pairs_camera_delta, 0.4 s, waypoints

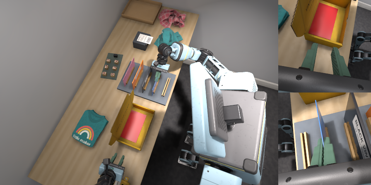R 121 -89 1132, -19 85 48, -93 -32 20, 1. L -105 339 863, 24 -31 92, 96 24 -17, 30. Base. Camera 1126, -5 -39 -92

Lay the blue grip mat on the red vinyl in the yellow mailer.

R: position x=-4 y=-4 z=-33 rotation rx=+0.1 ry=-1.0 rz=+0.4 grip=-1 | L: position x=+0 y=+0 z=+0 rotation rx=+0.0 ry=+0.0 rz=+0.0
